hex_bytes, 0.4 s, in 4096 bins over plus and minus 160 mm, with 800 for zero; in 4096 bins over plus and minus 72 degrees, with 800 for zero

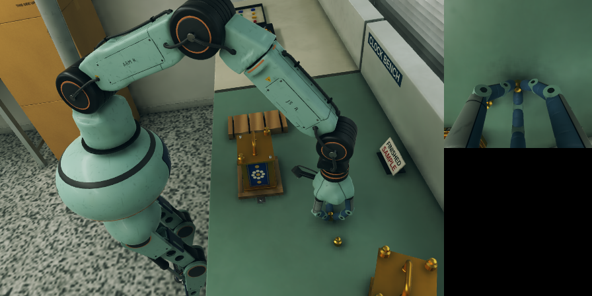R 155 733 516, 0 100 0, 89 1 45, 10, tips 0 -14 147, 11 7 146, -11 7 146. Base. Camera 755, -11 66 74, 99 17 0

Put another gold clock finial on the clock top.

81F7F271D8008007C7FFF80080C7F57EA7EA7FB80E7ED7F2800800800
